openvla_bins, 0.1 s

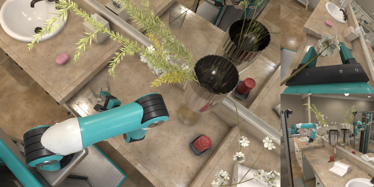R -187 33 1046, -67 -47 57, 37 -88 -29, 65. Camera 1269, 0 -39 -92

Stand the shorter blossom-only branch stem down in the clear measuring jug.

134 131 128 128 128 128 176
